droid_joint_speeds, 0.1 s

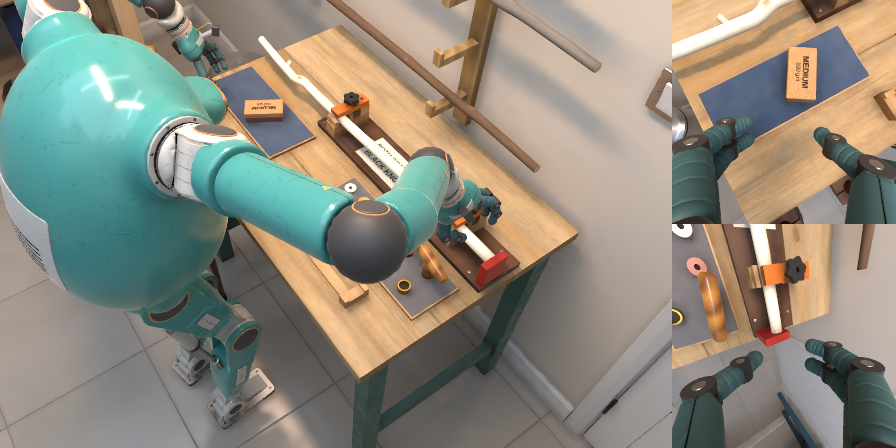R joints 70 114 -83 126 61 -46 64, 400 -497 937, 47 -20 -86, 83 -22 50, 46, tips 0 -32 145, 12 31 147, -12 31 146. L joints 77 94 -96 135 -120 36 -61, 361 269 855, 31 -28 -91, -66 -75 1, 66, tips 0 42 145, 12 -41 146, -12 -41 147. Torso joints 475. Base. Camera -255 -813 1849, 41 44 -80, 72 -69 0

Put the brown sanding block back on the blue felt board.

[0.00, 0.00, 0.00, 0.00, 0.00, 0.00, 0.00, 0.64, 0.000, 0.000, 0.000, 0.000, 0.000, 0.000, 0.000, 0.000, 0.000, -0.01, 0.27, -0.04, 0.05, 0.21, -0.11, -0.33, 0.48, 0.000, 0.000, 0.000, 0.000, 0.000, 0.000, 0.000, 0.000, 0.000, 0.000, 0.000, 0.000, 0.00]
